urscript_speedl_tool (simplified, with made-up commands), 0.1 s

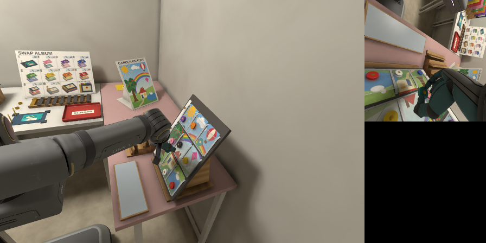R -1 433 456, 63 72 29, -71 39 59, 11, tips 15 22 91, 14 55 92, 5 37 61. Base. Camera 611, 6 56 83, 99 -11 0

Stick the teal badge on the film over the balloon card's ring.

speedl(in_tool([-0.104, -0.170, 0.048, 0.39, -0.49, -0.03]), a=5)
rq_move(222)
set_thumb([0.000, 0.000, 0.000])
set_index([0.000, 0.000, 0.000])
set_middle([0.000, 0.000, 0.000])
set_base([0.000, 0.000, 0.00])
